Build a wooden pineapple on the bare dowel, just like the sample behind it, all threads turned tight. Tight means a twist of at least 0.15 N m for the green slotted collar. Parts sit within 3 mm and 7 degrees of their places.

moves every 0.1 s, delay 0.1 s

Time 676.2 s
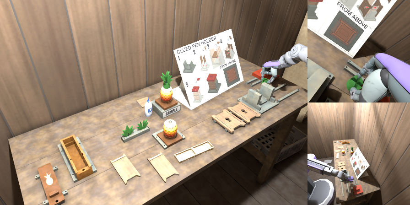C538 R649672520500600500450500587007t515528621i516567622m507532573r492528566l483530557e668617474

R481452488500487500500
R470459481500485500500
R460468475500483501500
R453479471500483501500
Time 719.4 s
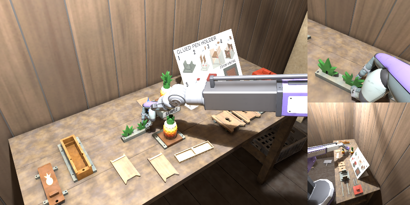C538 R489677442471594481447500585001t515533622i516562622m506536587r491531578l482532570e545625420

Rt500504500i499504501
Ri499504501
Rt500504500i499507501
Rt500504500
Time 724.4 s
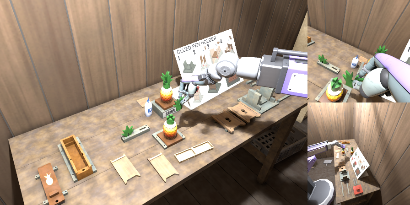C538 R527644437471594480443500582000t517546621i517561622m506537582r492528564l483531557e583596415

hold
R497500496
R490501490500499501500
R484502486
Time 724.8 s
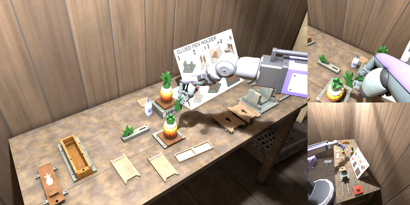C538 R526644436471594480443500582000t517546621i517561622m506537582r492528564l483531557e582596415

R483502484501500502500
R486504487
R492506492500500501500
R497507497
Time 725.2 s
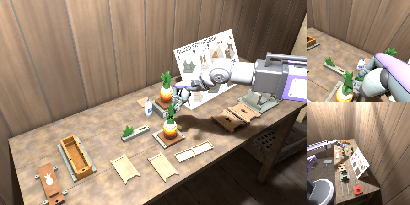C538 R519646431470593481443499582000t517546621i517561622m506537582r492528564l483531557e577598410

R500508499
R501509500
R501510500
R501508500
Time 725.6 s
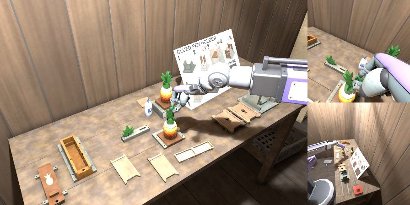C538 R519650430470593480443499582000t517546621i517561622m506537582r492528564l483531557e576601410

hold
hold
hold
Rt500510496i501490498m500499498r500500499
Rt501500500i500499500m500500501r500500501
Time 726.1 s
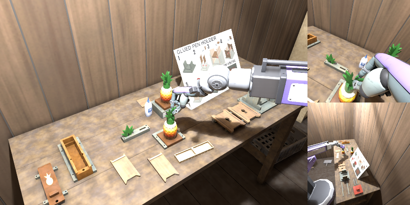C538 R519651430470593480443499582000t517546621i517561622m506537582r492528564l483531557e576603410

Rt500499500i500501500m500500499r499500500
Rm500500499r500500499
Rt500500499i500501500m500500499r500500499
Rt500499499i500501500
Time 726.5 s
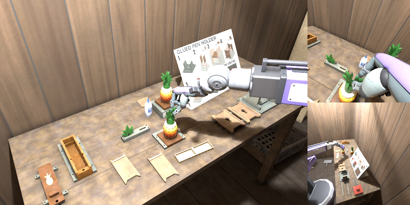C538 R519651430470593480443499582000t517543622i516563622m506537582r492528565l483531557e576603410

Rt500495499i500505500r500500501l500500501
Rt499488500i499508500m500499502r499501505l500500502
Rt498488501m500499504r499501505l500500505
Ri499503500r499503507l500500507
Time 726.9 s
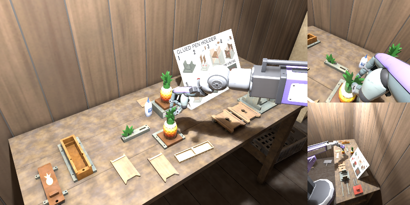C538 R519651430470593480443499582001t517536621i516568623m506537583r492529567l483531558e576603410

Ri499499500m500500501r500502508l499501510
Rm500500501r500501507
Rt500499500i500497500m500500501l500501506
Ri500497500r500500502l500501504
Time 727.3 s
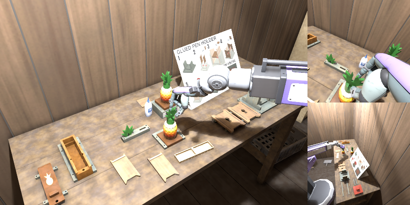C538 R519651430470593480443499582007t515530622i515569623m506537585r492531576l482532568e576603410

Ri500497500l500501502
R501497501
R504487502
R505476504
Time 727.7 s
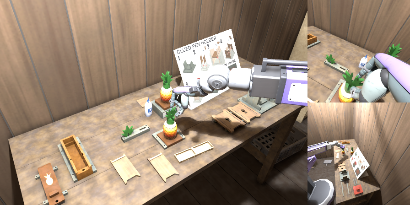C538 R519651430470593480443499582006t515530622i515566623m506537586r492531578l482533570e576603410

R499468506
R488469507501500499500
R469481506501501498500
R453496504501501498500
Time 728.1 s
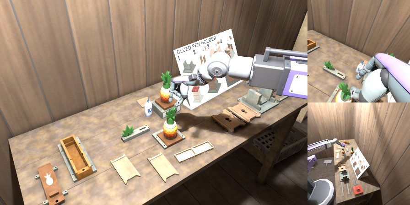C538 R516639433471594481443499582006t515530622i515566623m506537586r492531578l482533570e575594412

R449512503501501498500
R452522502502501498500
R458529502502502498500
R460532502
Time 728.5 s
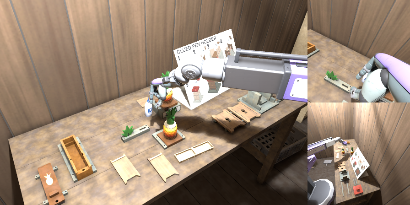C538 R497645434474595483444500583006t515530622i515566623m506537586r492531578l482533570e555596413

R464534501501501499500
R466534502501501498500
R474528501
R482519501501501499500
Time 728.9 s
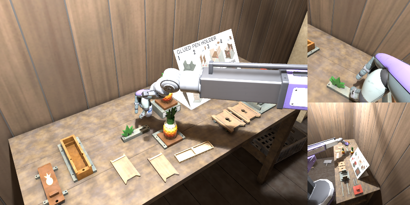C538 R482659435477596484445500584006t515530622i515566623m506537586r492531578l482533570e538607414

R492510500
hold
hold
hold
hold
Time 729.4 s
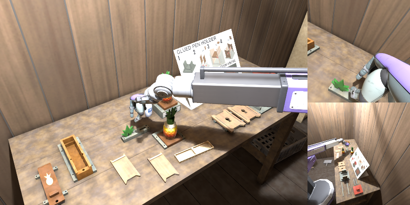C538 R479663435477596485446500584006t515530622i515566623m506537586r492531578l482533570e532611414

R498507497
R496515495
R494519494
R496517495
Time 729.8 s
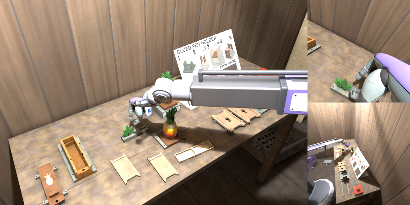C538 R477667434477596485446500584006t515530622i515566623m506537586r492531578l482533570e531614413

R496515496500500501500
R497514497
R498513498
R498512498
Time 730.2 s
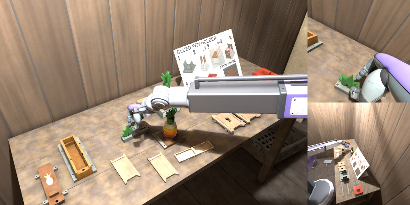C538 R475672433476596485446500584006t515530622i515566623m506537586r492531578l482533570e529620412

R499506498
hold
R501499500
hold
hold
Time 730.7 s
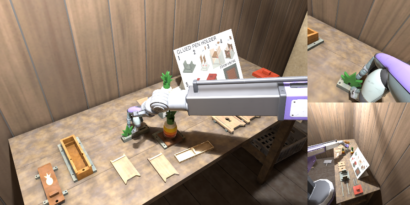C538 R475676432476596485446500584006t515530622i515566623m506537586r492531578l482533570e529623411

Rt500503500
Rt500505500i500498500
hold
Rt499505500
Rt500504500i501497500
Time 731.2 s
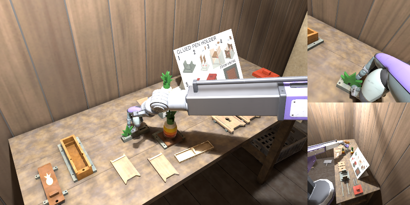C538 R475676432476596485446500584001t515534622i515564622m506537586r492531578l482533570e529623412

Rt500504500i501495499
Rt500504500
Rt500504500i500496499
Rt500504500i499503501
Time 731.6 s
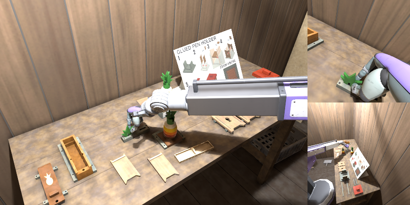C538 R475676432476596485446500584000t515539622i516559622m506537586r492531578l482533570e529623412

Rt500505500i499504501
hold
Ri500498500
Ri501496499m500499500
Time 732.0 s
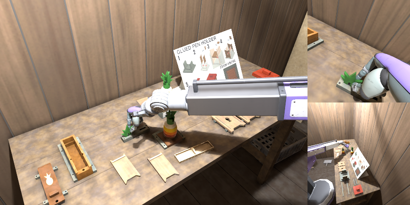C538 R475676432476596485446500584000t515540623i516563622m506537587r492531578l482533570e529623412

Ri501495499
hold
Rt500504497i499502500
Rt501512494i501495499m500498497r500500497l501499498
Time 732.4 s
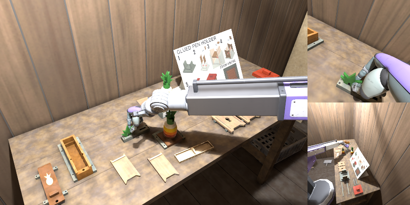C538 R475676432476596485446500584000t515540623i516559622m506537587r492531578l482533570e529623412

Rt502519490i502487496m500498496r500499496l501499496
Rt502519491i503482495m500498496r500499496l502499496
Rt501519491i503482494m500498496r500499496l502500496
Ri503482494m500498496r500499496l502500496
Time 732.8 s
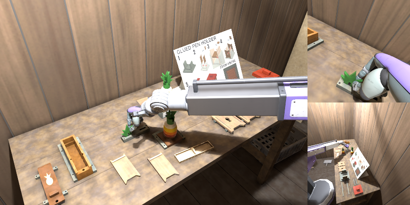C538 R475676432476596485446500584000t516543621i516559622m506537585r492530574l483532566e529623412

Rt501521491i503481493m501498496r500499496l501499496
Rm501498496r500499496l501499496
R501497500m501498496r500499496l500499496
R501487500r500499496
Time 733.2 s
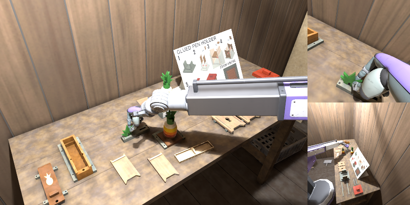C538 R475676432476596485446500584000t516543622i517558622m506536583r492529571l484531562e529623412

R502476499500501500500m500498496r500499496l500500497
R504469494500505500500
R508469488500509500500t502521490m500498496r500500497
R511473481500514500500
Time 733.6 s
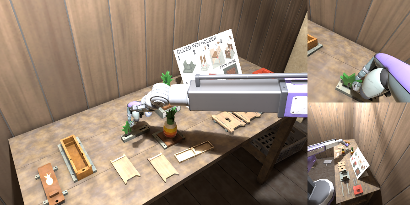C538 R476667431476596486450500586000t516543622i517558622m506536582r492528566l483530557e529617410

R515479477500517500500
R517483476500519500500m500499496r500501498
R518484479500519500500
R520484482500520500500
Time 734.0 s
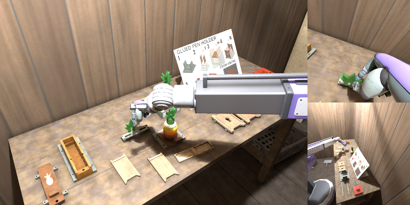C538 R481659422473596492471500596000t516543622i517558622m506536581r492528565l483531557e531609398

R522484484500520499500m501499496r499500498
R523483486500520499500
R524483488500520499500m501499496
R525483490500520499500m500499496
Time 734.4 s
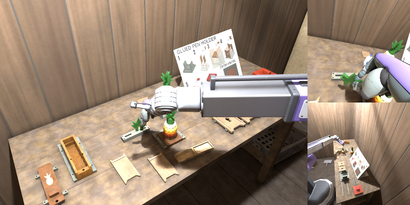C538 R488653417472596498494500600000t516543622i517558622m507536578r492529564l483531557e533603387

R525483491500519500500
R526482492500519500500m500499496
R526483493500520499500
R526483494500520499500
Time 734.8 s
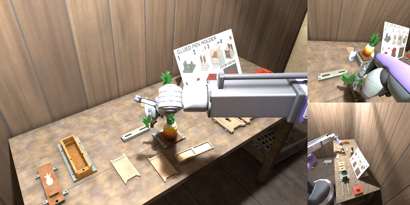C538 R499646413472596507524500597000t515543622i517558622m507535574r492529564l483531557e535598380

R525483496500520499500t503520490m500499497
R525483498500520499500
R524485500500520499500
R523486503500520499500m500499498
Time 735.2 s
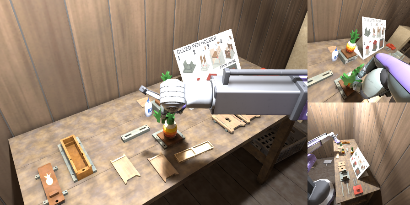C538 R509639412475596514550500587000t515543622i517558622m507534572r492529564l483531557e536592377

R521487507500520499500
R520489511500520499500
R518491514500519500500
R515493517500517500500t504520491
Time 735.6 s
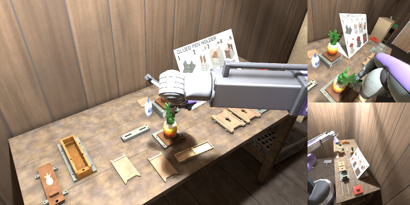C538 R517634414480596521571499570000t515543622i517558622m507533571r492529564l483531557e536588379

R511495517500515499500
R507497511499509499500
hold
hold
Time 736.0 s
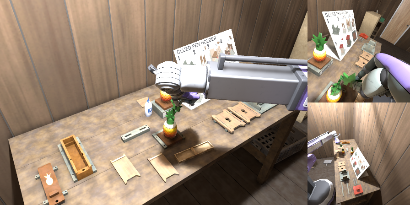C538 R521633420484596523582500558000t516543622i517558622m507533571r492529564l483531557e534586386

hold
R495500508501501501500
R490502515501503502500
R489507517500503503500
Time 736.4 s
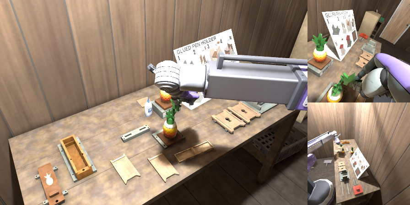C538 R521633421484596523582500557000t516543622i517558622m507533571r492529564l483531557e533586387

R492511512500502502500
R497515506
R499517502
R501517500
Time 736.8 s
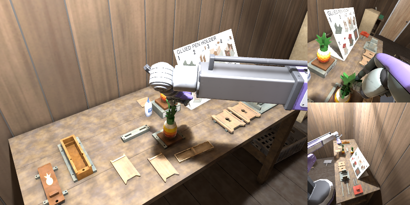C538 R517638426483595524584501554000t516543622i517558622m507533571r492529564l483531557e530590392

R502515500
R502514500
R501513500
R501511500
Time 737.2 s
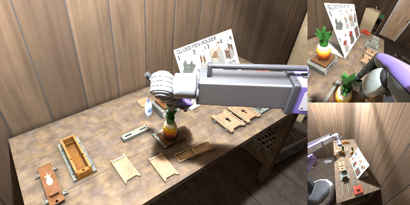C538 R517645426483595524584501555000t516543622i517558622m507533571r492529564l483531557e530595392

R501509500
R501509500
R501510500
R501508501
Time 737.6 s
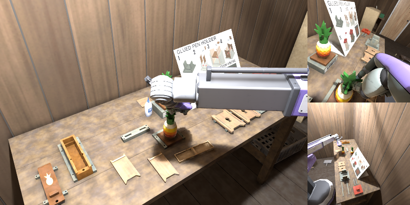C538 R517648426482595525584501555000t516543622i517558622m507533571r492529564l483531557e530599392

hold
hold
hold
R500492500
R500483500
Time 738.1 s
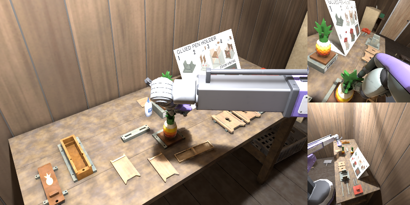C538 R517650426482595524584501555000t516543622i517558622m507533571r492529564l483531557e530600392

R501477500
R502476500
R501475501
R501476500
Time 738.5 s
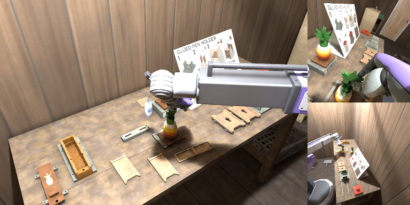C538 R517642426482595524584502555000t516543622i517558622m507533571r492529564l483531557e530594392

R504479496
R508483490
R511490485
R512495484t504519491i502481493
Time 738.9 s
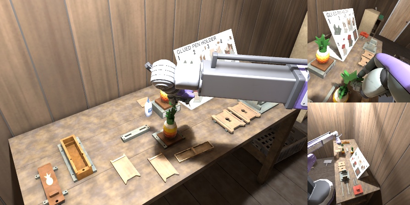C538 R518634424482595524584502555000t516543622i517558622m507533571r492529564l483531557e531587390

R509499490
hold
hold
hold
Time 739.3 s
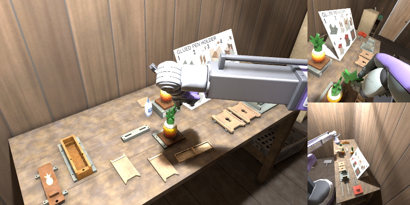C538 R521633420482595524584502555000t517543622i516558621m507533571r492529564l483531557e534586386

R495503507500498500500
R490507514500496500500
R489511516500496500500
R492514513500496500500
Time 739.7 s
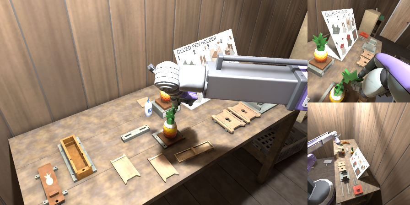C538 R519635422482595524582501557000t517543622i516558621m507533571r492529564l483531557e533587388

R496517507
R500519503
R501517500
R502516500
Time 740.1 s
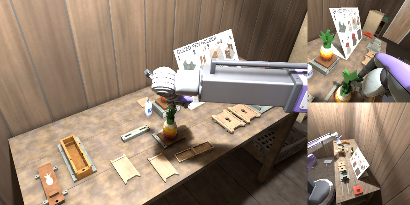C538 R517641426482596523580501560000t517543622i516558621m507533571r492529564l483531557e531593391

R501514500
R501513501
R501511500t502519491
R501510500
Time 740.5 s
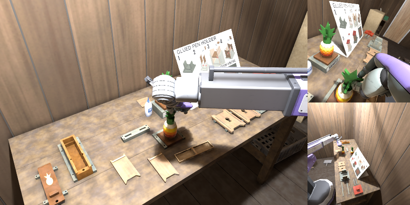C538 R517648426481595523580501560000t517543622i517558621m507533571r492529564l483531557e531599391

R501509500
R501508500
R501505500
hold
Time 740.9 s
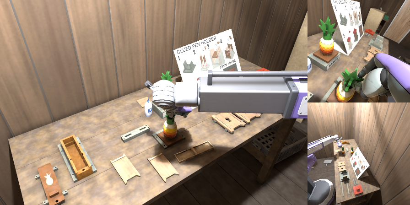C538 R517652426481595523580501560000t517543622i517558621m506533571r492529564l483531557e531602391

hold
hold
Rt501510496i501490497r500500499
Rt500501500i500501500m501500500r500500501l500500501
Rt500499500m500500501r499500500l499500500
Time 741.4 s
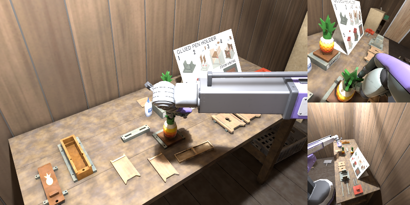C538 R517652426481595523580501560000t516543622i516558621m506533571r492529564l483531557e531603391

Rm499500500r500500499l501500500
Rt500499499i500500501m499500500r500500499l501500500
Rl501500500
Rt500495500i499504501r500500501l500500501
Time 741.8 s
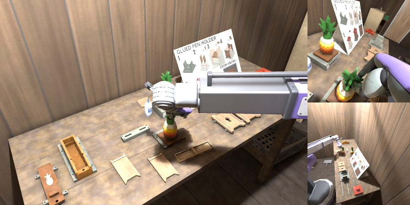C538 R517652426481595523580501560000t516541623i516560622m506533571r492528564l483530557e531603391

Rt500489500i499508501m501501503r500501505l500501505
Rt499490500m501500508l500499507
Ri499504501m500501507l500501507
Rm500502510r499502508
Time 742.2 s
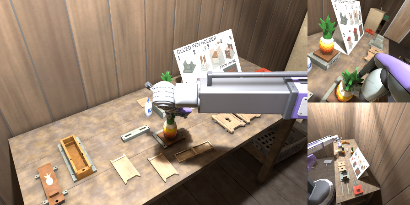C538 R517652426481595523580501560003t516532622i515567623m507534574r492529568l482531560e531603391

Ri500499500l500501503
Ri500498500m500501506r499502506l500501502
Rm500501504r500501503l500501506
hold
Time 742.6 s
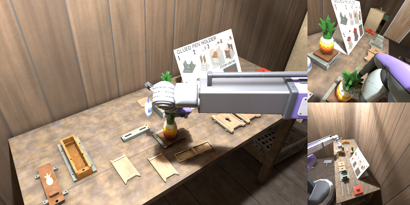C538 R517652426481595523580501560006t515530622i515567623m507536584r491531576l482531565e531603391

hold
R503487498t500497500i500502500
R506475496
R510465493
